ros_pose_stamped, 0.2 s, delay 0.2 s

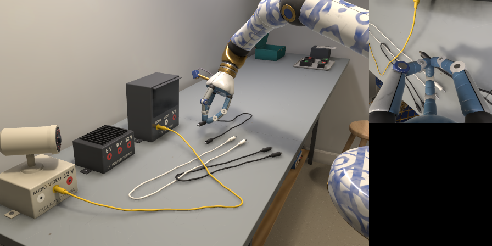R 617 -181 66, 17 53 -83, -25 -79 -56, 0, tips 0 -7 144, 7 3 145, -7 3 145. Base. Camera 187 771 455, 44 -82 -36, -88 -47 1
pose: {position: {x: 0.6167, y: -0.1811, z: 0.0662}, orientation: {x: -0.945, y: 0.148, z: -0.046, w: 0.290}}
gripper: {position: 0.0000}
thumb: {thumb_x: 0.0000, thumb_y: -0.0066, thumb_z: 0.1445}
index: {index_x: 0.0067, index_y: 0.0028, index_z: 0.1451}
middle: {middle_x: -0.0073, middle_y: 0.0029, middle_z: 0.1451}
base: {forward: 0.0000, left: 0.0000, turn_left: 0.000}

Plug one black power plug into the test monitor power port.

pose: {position: {x: 0.6245, y: -0.1921, z: 0.0673}, orientation: {x: -0.904, y: 0.313, z: -0.094, w: 0.275}}
gripper: {position: 0.0102}
thumb: {thumb_x: 0.0000, thumb_y: 0.0083, thumb_z: 0.1355}
index: {index_x: -0.0141, index_y: -0.0084, index_z: 0.1291}
middle: {middle_x: 0.0138, middle_y: -0.0082, middle_z: 0.1290}
